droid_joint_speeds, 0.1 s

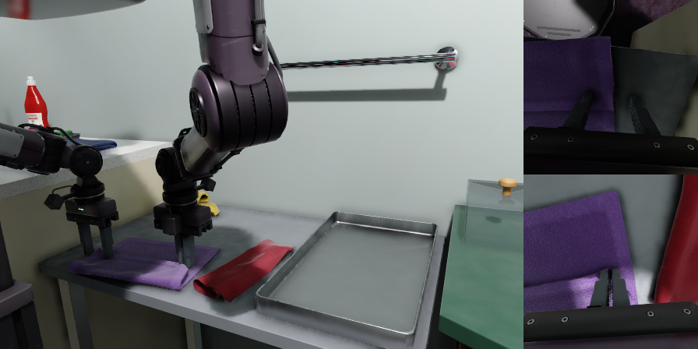R joints 7 1 -50 69 -19 -71 68, 327 48 738, 0 1 -100, 0 -100 -1, 5. L joints -23 9 6 93 -29 -67 25, 295 270 738, 0 -1 -100, 1 100 -1, 53. Torso joints 871. Base. Camera -257 -432 1104, 86 44 -25, 44 -90 -4

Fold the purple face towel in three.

[0.00, 0.00, 0.00, 0.00, 0.00, 0.00, 0.00, 0.96, 0.00, 0.00, 0.00, 0.00, 0.00, 0.00, 0.00, 0.52, 0.000, 0.000, 0.000, 0.00]
